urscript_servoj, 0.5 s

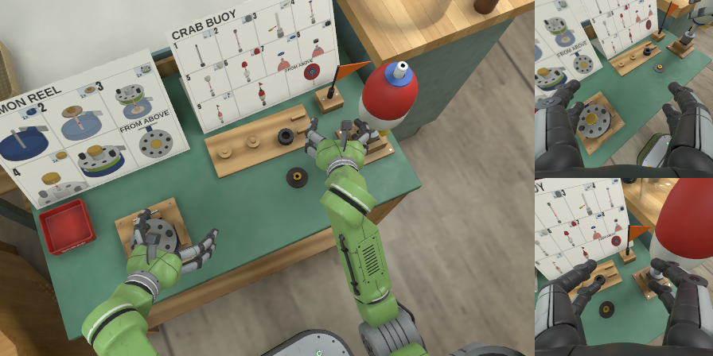R joints 5 -20 60 94 10 -101 140, 577 -331 246, 69 -42 -59, -52 -86 0, 75, tips 18 -45 147, 18 46 146, -18 45 147, -18 -44 147. L joints 0 -25 74 87 71 -115 98, 537 59 261, 54 -54 -64, -71 -70 0, 124, tips 19 70 147, 18 -70 146, -18 -70 147, -18 70 147. Torso joints 684. Camera 281 -1 1157, 28 -16 -95, -48 -88 0
servoj([0.0856, -0.3425, 1.0522, 1.6338, 0.1752, -1.7632, 2.4380]) # right
rq_move(103) # right
set_thumb([0.018, -0.045, 0.147]) # right
set_index([0.018, 0.046, 0.146]) # right
set_middle([-0.018, 0.045, 0.147]) # right
set_ring([-0.018, -0.044, 0.147]) # right
servoj([-0.0035, -0.4434, 1.2846, 1.5106, 1.2387, -2.0030, 1.7022]) # left
rq_move(5) # left
set_thumb([0.019, 0.070, 0.147]) # left
set_index([0.018, -0.070, 0.146]) # left
set_middle([-0.018, -0.070, 0.147]) # left
set_ring([-0.018, 0.070, 0.147]) # left
set_torso([0.684])

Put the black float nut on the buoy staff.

servoj([-0.0358, -0.1482, 0.8273, 1.3567, -0.1007, -1.5007, 2.6122]) # right
set_index([0.018, 0.045, 0.146]) # right
set_ring([-0.018, -0.045, 0.147]) # right
servoj([-0.0029, -0.4439, 1.2846, 1.5109, 1.2399, -2.0031, 1.7017]) # left
rq_move(4) # left
